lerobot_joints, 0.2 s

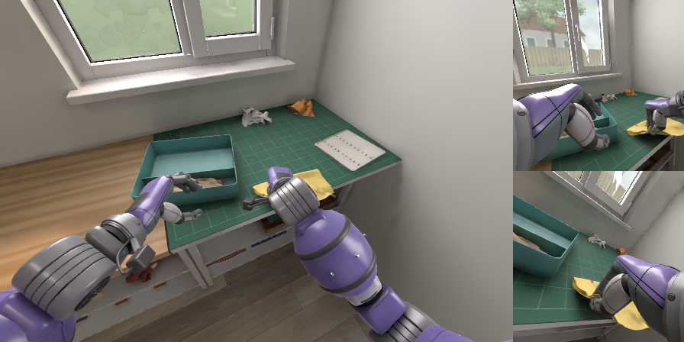R joints 38 15 -28 119 -11 -82 42, 517 -107 68, 25 2 -97, 95 -18 24, 0, tips 15 32 124, 18 46 124, 5 46 125, -12 47 121. L joints 26 43 -22 143 13 -52 64, 440 83 171, 38 -55 -74, -90 -5 -42, 40, tips 15 -19 124, 21 -74 125, 4 -75 125, -12 -75 121. Torso joints 431. Base. Head -8 45. Camera 167 -11 516, 70 -10 -71, -14 -99 0
{"right_j1.pos": 38.5, "right_j2.pos": 14.7, "right_j3.pos": -28.3, "right_j4.pos": 119.3, "right_j5.pos": -11.3, "right_j6.pos": -82.1, "right_j7.pos": 42.3, "right_grip.pos": 0, "right_thumb_x.pos": 14.9, "right_thumb_y.pos": 31.5, "right_thumb_z.pos": 123.6, "right_index_x.pos": 17.7, "right_index_y.pos": 46.1, "right_index_z.pos": 124.0, "right_middle_x.pos": 4.9, "right_middle_y.pos": 45.8, "right_middle_z.pos": 124.9, "right_ring_x.pos": -12.0, "right_ring_y.pos": 47.2, "right_ring_z.pos": 121.4, "left_j1.pos": 26.4, "left_j2.pos": 42.7, "left_j3.pos": -22.3, "left_j4.pos": 143.0, "left_j5.pos": 12.8, "left_j6.pos": -52.4, "left_j7.pos": 63.5, "left_grip.pos": 42, "left_thumb_x.pos": 15.0, "left_thumb_y.pos": -19.2, "left_thumb_z.pos": 123.9, "left_index_x.pos": 20.7, "left_index_y.pos": -73.9, "left_index_z.pos": 124.9, "left_middle_x.pos": 3.9, "left_middle_y.pos": -74.7, "left_middle_z.pos": 125.2, "left_ring_x.pos": -12.4, "left_ring_y.pos": -75.3, "left_ring_z.pos": 121.3, "t1.pos": 430.8, "forward.pos": 0.0, "left.pos": 0.0, "turn_left.pos": 0.0, "pan.pos": -8.1, "tilt.pos": 44.9}

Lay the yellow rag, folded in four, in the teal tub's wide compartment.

{"right_j1.pos": 39.0, "right_j2.pos": 15.5, "right_j3.pos": -27.3, "right_j4.pos": 119.8, "right_j5.pos": -8.7, "right_j6.pos": -81.0, "right_j7.pos": 41.2, "right_grip.pos": 0, "right_thumb_x.pos": 16.9, "right_thumb_y.pos": 47.4, "right_thumb_z.pos": 118.5, "right_index_x.pos": 19.3, "right_index_y.pos": 36.4, "right_index_z.pos": 119.9, "right_middle_x.pos": 5.0, "right_middle_y.pos": 41.8, "right_middle_z.pos": 122.8, "right_ring_x.pos": -12.0, "right_ring_y.pos": 47.2, "right_ring_z.pos": 121.4, "left_j1.pos": 27.5, "left_j2.pos": 42.8, "left_j3.pos": -22.2, "left_j4.pos": 142.0, "left_j5.pos": 15.0, "left_j6.pos": -51.7, "left_j7.pos": 63.9, "left_grip.pos": 47, "left_thumb_x.pos": 15.0, "left_thumb_y.pos": -16.4, "left_thumb_z.pos": 123.9, "left_index_x.pos": 20.6, "left_index_y.pos": -76.7, "left_index_z.pos": 124.9, "left_middle_x.pos": 3.9, "left_middle_y.pos": -76.5, "left_middle_z.pos": 125.2, "left_ring_x.pos": -12.3, "left_ring_y.pos": -77.1, "left_ring_z.pos": 121.3, "t1.pos": 430.9, "forward.pos": 0.0, "left.pos": 0.0, "turn_left.pos": 0.0, "pan.pos": -8.0, "tilt.pos": 44.9}
